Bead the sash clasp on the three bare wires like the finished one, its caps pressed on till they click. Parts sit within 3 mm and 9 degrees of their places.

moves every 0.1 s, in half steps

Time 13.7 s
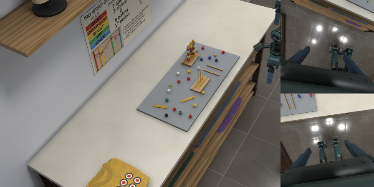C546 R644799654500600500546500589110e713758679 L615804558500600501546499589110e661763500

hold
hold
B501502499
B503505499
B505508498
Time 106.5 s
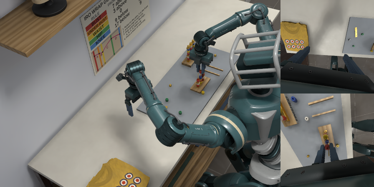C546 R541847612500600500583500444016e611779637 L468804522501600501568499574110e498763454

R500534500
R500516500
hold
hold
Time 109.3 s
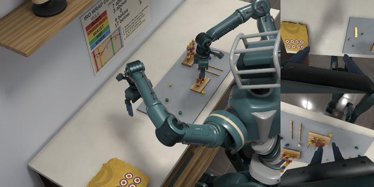C546 R542839599500600500488500401031e609765627 L468804522501600501568499574110e498763454

R502512485500540500500
R500516487500540500500
R500516487500540500500
R501516489500540500500
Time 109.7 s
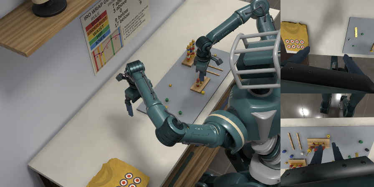C546 R543842596500600500461500408031e607763625 L468804522501600501568499574110e498763454

R501518491500540500500
R500520494500540500500
R501524496500538500500e490490486
R499548498500528500500e481498491
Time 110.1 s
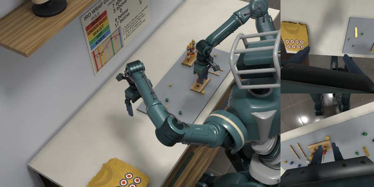C546 R543846595500600500436500423031e605761622 L468804522501600501568499574110e498763454

R500572500500516500500
R500578500500506500500
R500562500
R500536500
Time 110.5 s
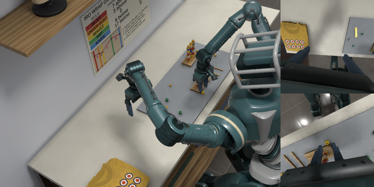C546 R543859595501600500431500428031e599764623 L468804522501600501568499574110e498763454

hold
hold
hold
hold
R500518500e495514510
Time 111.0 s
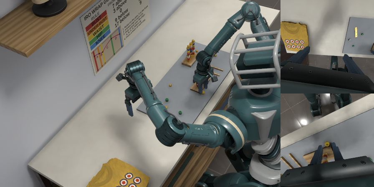C546 R543862595500600500431500428031e598765623 L468804522501600501568499574110e498763454

R500534500e487530519
R500534500e488528516
R500518500
R500508500
